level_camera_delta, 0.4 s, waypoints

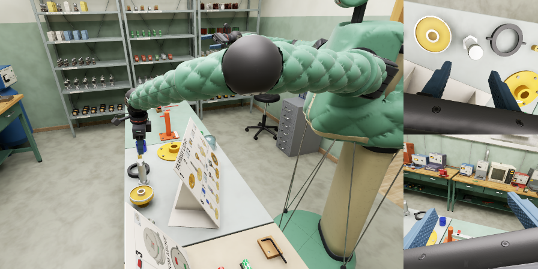R 30 145 1519, -90 7 -43, -42 -37 83, 110. L -260 472 811, -9 99 8, -19 -10 98, 59. Base. Camera 1474, -1 46 89, 100 2 0

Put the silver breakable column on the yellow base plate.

R500500500500500500500 L482546512492466488500 B500500500
